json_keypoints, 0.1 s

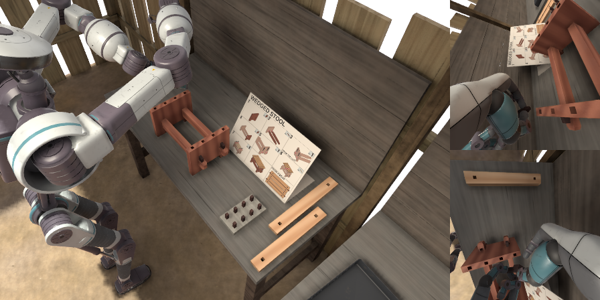R 672 193 306, -44 -68 -58, 55 31 -78, 14, tips 21 34 153, 23 82 155, 9 54 93. L 629 143 248, 54 33 -77, -54 84 -2, 0, tips 25 -43 133, 28 -69 135, 9 -56 79. Base. Camera 52 -949 1323, 37 48 -79, 79 -62 0
{"right": {"points": [725.1, 275.2, 375.7, 663.1, 188.0, 318.7, 681.7, 198.4, 292.6], "thumb": [21.3, 34.0, 153.3], "index": [23.0, 82.2, 154.7], "middle": [8.9, 54.1, 92.7]}, "left": {"points": [563.8, 103.5, 340.8, 623.6, 151.3, 247.8, 634.3, 134.4, 248.2], "thumb": [24.6, -43.5, 133.2], "index": [27.6, -69.1, 135.0], "middle": [8.6, -56.2, 78.6]}, "base": [0.0, 0.0, 0.000]}

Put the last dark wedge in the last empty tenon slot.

{"right": {"points": [724.0, 274.4, 375.5, 662.5, 187.1, 318.1, 681.1, 197.7, 292.0], "thumb": [21.3, 34.4, 153.1], "index": [22.7, 81.8, 154.7], "middle": [8.4, 54.1, 92.7]}, "left": {"points": [563.7, 103.6, 340.8, 623.3, 151.6, 247.8, 634.3, 134.3, 248.2], "thumb": [25.8, -49.7, 130.7], "index": [28.7, -62.6, 131.7], "middle": [8.6, -55.8, 79.0]}, "base": [0.0, -0.1, 0.000]}
